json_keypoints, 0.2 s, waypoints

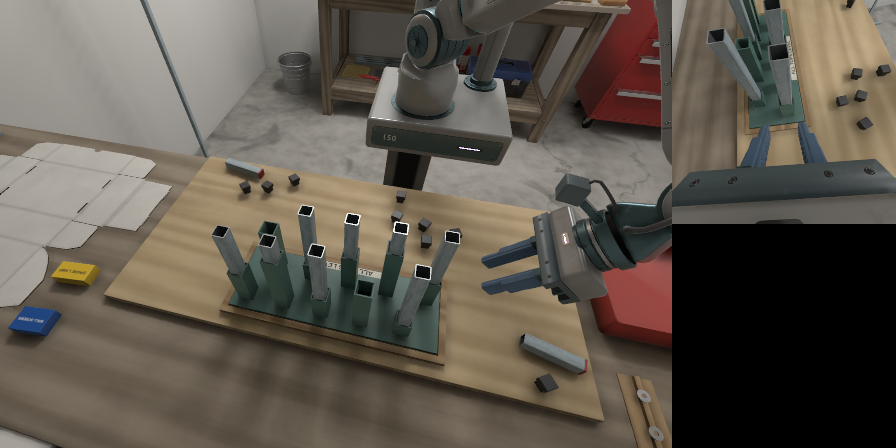R 590 132 154, 0 -62 -79, -100 4 -3, 36. Base. Camera 873 -30 559, -61 -16 -77, -24 97 -1
{"arm": {"points": [590.4, 205.7, 248.7, 617.7, 130.3, 155.2, 562.2, 132.8, 153.6]}, "base": [0.0, 0.0, 0.000]}

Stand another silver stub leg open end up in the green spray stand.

{"arm": {"points": [600.4, 208.6, 238.6, 628.2, 161.7, 128.1, 573.1, 167.8, 125.6]}}
